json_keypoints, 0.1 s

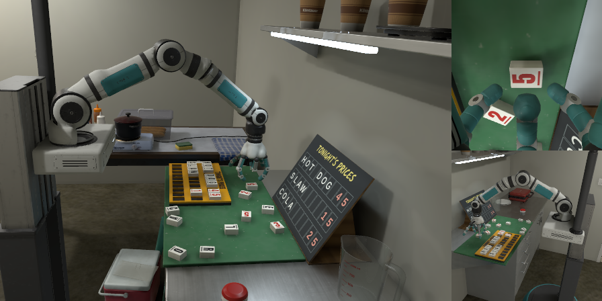R 700 146 61, 0 0 -100, 61 -79 0, 99, tips 0 -119 127, 112 -36 129, 19 26 147, 13 -17 93, -35 -12 147. Base. Camera 365 -1251 653, 15 93 -32, 99 -14 5
{"arm": {"points": [700.3, 146.0, 181.1, 663.6, 192.6, 61.0, 736.5, 98.7, 61.2], "thumb": [0.0, -118.6, 127.3], "index": [111.5, -36.2, 129.3], "middle": [19.2, 26.1, 146.8], "ring": [12.6, -17.1, 93.1], "little": [-34.9, -11.8, 146.8]}, "base": [0.0, 0.0, 0.000]}

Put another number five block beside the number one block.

{"arm": {"points": [701.8, 146.2, 179.9, 665.2, 192.9, 59.8, 738.3, 98.7, 60.1], "thumb": [0.0, -118.1, 127.3], "index": [111.7, -36.4, 129.7], "middle": [19.2, 26.6, 147.1], "ring": [12.7, -16.5, 93.4], "little": [-35.4, -11.7, 146.5]}}
